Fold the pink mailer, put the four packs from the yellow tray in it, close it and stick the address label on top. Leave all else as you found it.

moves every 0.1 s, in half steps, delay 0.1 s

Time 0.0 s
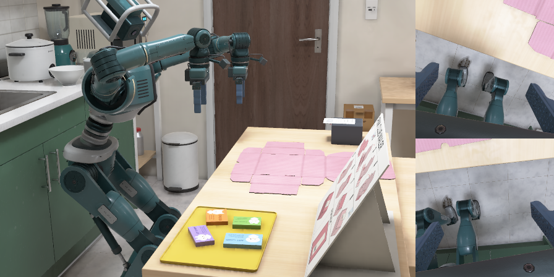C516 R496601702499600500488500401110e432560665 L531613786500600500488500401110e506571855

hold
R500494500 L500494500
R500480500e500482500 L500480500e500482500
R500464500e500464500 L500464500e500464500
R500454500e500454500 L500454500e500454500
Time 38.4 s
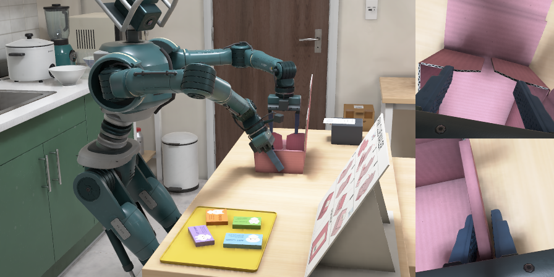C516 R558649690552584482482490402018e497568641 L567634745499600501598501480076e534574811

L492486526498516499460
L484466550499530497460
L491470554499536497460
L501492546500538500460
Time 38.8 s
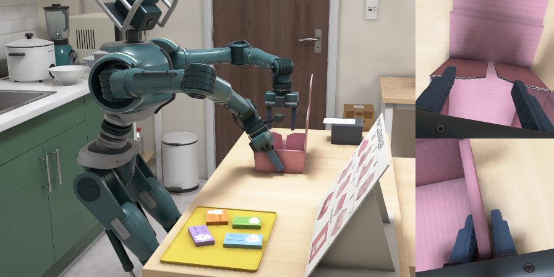C516 R558649690552584482482490402018e497568642 L564630752501600500594499467061e532572820

L507506545502538501460
L507508545502538501460
L505506544502538501461
L505506544499538502500
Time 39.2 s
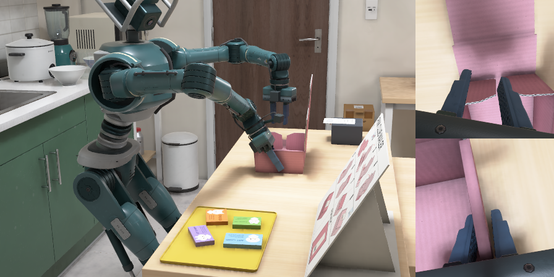C516 R558649690552584482482490402018e497568642 L565630761501600500581500441025e529573828

L507506545499536502500
L507508545502536501500
L506508542502538501500
L508510539502538501500e486498525
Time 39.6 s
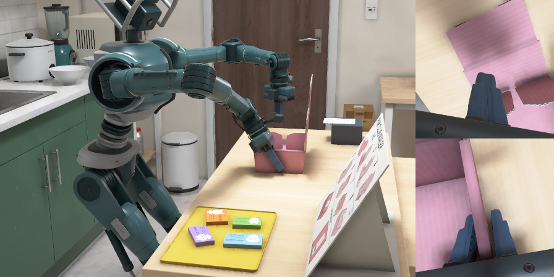C516 R558649690552584482482490402018e497568642 L565630771500600500562500421000e526574835

L511516534500536500500e487496520
L516522527500536500500e490502515
R504536498496504495500 L515524524500538500500
L518520524502538501500
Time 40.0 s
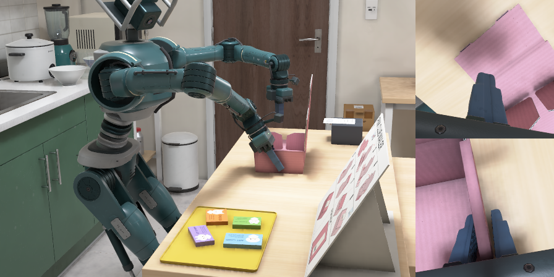C516 R558649690551584482482490402018e498568642 L567634778501600500538500407000e524574839

L515524524502538501500
L515526524500538500500
L515524524500536500500
L517522525500536500500
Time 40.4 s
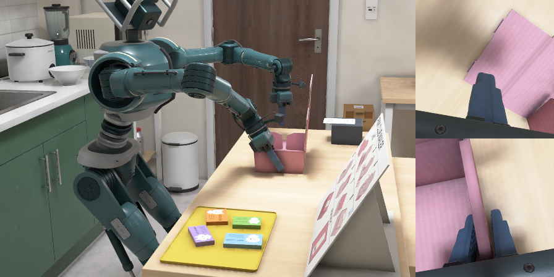C516 R558649690551584482482490402018e498568642 L570638783501600500510500401000e522576841

L517524525502538501500
L515522524502534501500
L510514514500522500500
hold
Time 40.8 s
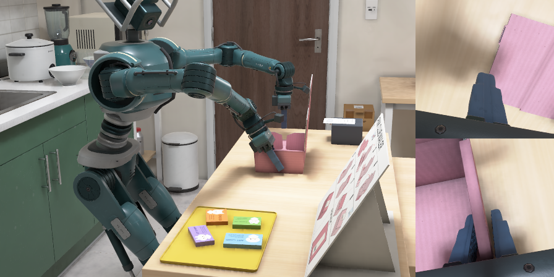C516 R558649690551584482482490402018e498568642 L572642788501600500485500401000e521577842

hold
hold
hold
L506506499
L507508500
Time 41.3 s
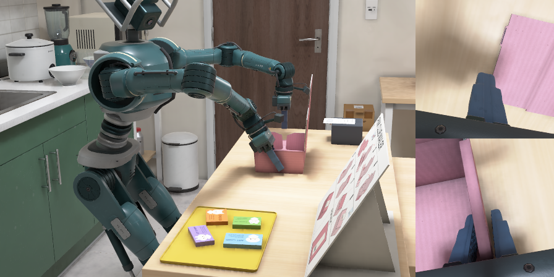C516 R558649690551584482482490402018e498568642 L573642788501600500483500401000e521578842

hold
hold
hold
L514534497499502502500
L523562494499504502500
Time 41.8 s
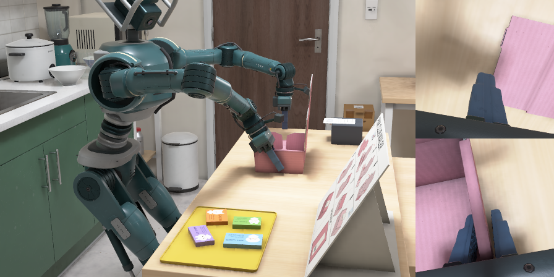C516 R558649690551584482482490402018e498568642 L573643788501600500483500401000e522579841

L518558495502504501500
L508536495
L502518489500500500500
L501506484
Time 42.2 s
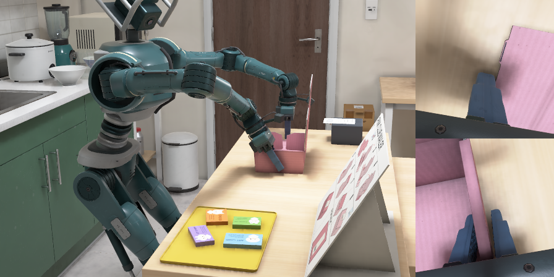C516 R558649690551584482482490402018e498568642 L575652787500600500481501402000e524582838

L501498484
L504488491
L502478489496502502500
L502472487494502501500
